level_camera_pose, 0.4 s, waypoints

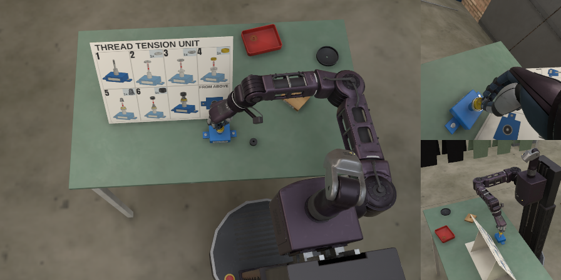R 37 1182 465, 1 100 1, -96 1 -28, 8, tips 12 27 105, 19 46 105, 5 49 105, -8 34 51, -18 34 47. Base. Camera 1278, 0 94 33, 100 0 0
R509796366501600501404501472008t500500500i500500500m500500500r500500500l500500500 B500500500

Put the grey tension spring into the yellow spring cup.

R509797366501600501404501472000t499504499i500499500m500496498
